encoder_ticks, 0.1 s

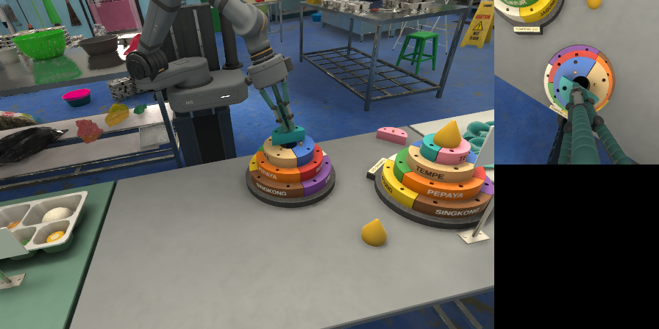R joints 57 -114 30 99 -16 36 -23, 416 262 185, 23 25 -94, 95 -25 16, 10. Torso joints 776. Base. Camera 1134 49 582, -81 9 -57, 18 98 -10
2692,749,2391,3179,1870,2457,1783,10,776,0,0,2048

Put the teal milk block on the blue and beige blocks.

2694,747,2397,3181,1872,2446,1787,0,777,0,0,2048
